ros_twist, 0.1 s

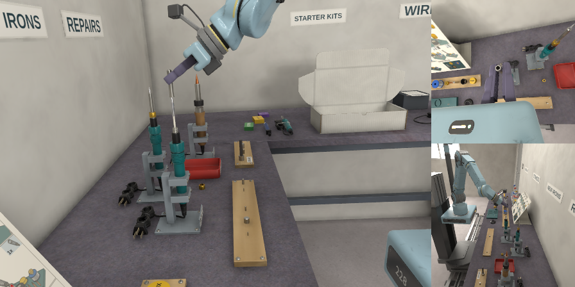R 532 -307 332, 82 3 -57, 5 -100 1, 8. Base. Camera 411 347 404, 6 -95 -31, -100 -4 -7

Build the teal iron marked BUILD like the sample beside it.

twist: {linear: {x: 0.001, y: 0.000, z: -0.052}, angular: {x: 0.00, y: 0.00, z: 0.00}}
gripper: {position: 0.000}
cmd_vel: {linear: {x: 0.000, y: 0.000}, angular: {z: 0.00}}
